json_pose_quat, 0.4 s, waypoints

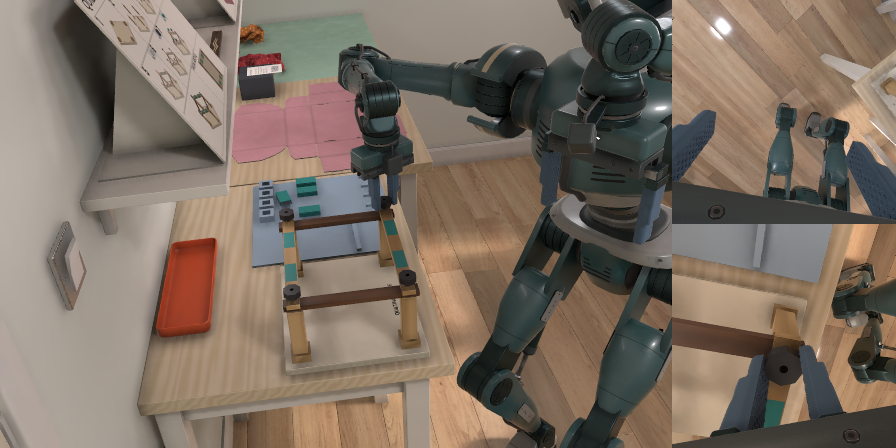R 333 -272 162, 0 0 -100, -98 19 0, 27. L 450 214 398, 0 0 -100, 0 -100 0, 110. Base. Camera 1086 547 840, -51 -66 -55, -76 65 -8
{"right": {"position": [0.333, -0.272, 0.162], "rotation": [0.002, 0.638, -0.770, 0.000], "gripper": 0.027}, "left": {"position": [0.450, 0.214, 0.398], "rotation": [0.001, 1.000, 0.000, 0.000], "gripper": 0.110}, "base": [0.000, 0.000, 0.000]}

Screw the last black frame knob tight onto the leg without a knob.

{"right": {"rotation": [0.002, 0.600, -0.800, 0.000], "gripper": 0.000}}
